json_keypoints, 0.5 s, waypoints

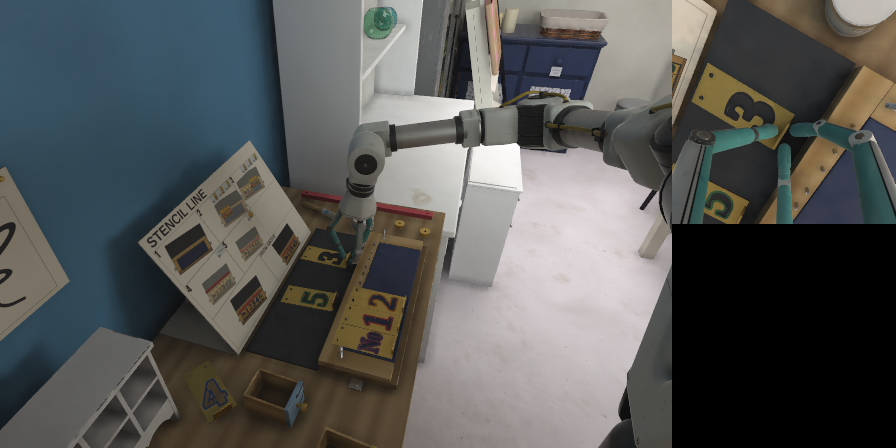R 544 -391 19, 12 1 -99, -99 -8 -12, 17, tips 0 -15 200, 13 7 199, -13 8 199. Base. Camera 257 343 716, 32 -73 -60, -92 -39 -2
{"arm": {"points": [529.5, -392.4, 137.7, 562.2, -389.6, 20.8, 525.6, -392.4, 16.3], "thumb": [0.0, -14.9, 199.6], "index": [13.0, 7.2, 199.0], "middle": [-12.6, 7.8, 199.2]}, "base": [0.0, 0.0, 0.000]}

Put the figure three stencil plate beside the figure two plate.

{"arm": {"points": [529.3, -392.4, 135.0, 558.2, -389.9, 17.7, 529.7, -392.1, 14.1], "thumb": [0.0, -9.5, 199.6], "index": [9.6, 5.2, 199.6], "middle": [-9.2, 5.3, 199.8]}}
